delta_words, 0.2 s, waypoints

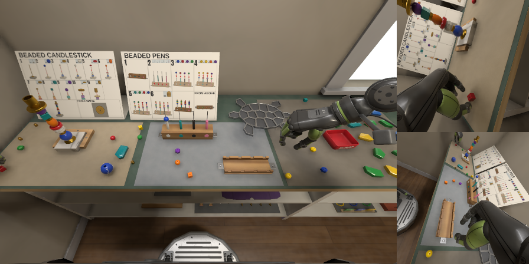R 279 394 281, -1 100 -2, -94 0 35, 12, tips 15 28 124, 15 66 126, 6 44 74, -10 40 66, -21 39 59. L -739 525 274, -33 92 23, -53 2 -85, 15, tips 15 -25 124, 15 -68 125, 7 -43 74, -10 -40 66, -21 -39 59. Base. Head 0 50. Camera 565, 0 77 64, 100 0 0

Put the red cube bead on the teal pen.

R right 0 tipaway 0 open 1t500500500i500499500m500500500r500500499l501500499 L down 3 away 1 tipaway 0 close 1t500500500i500501500m500500500r500500500l500500500 B500500500
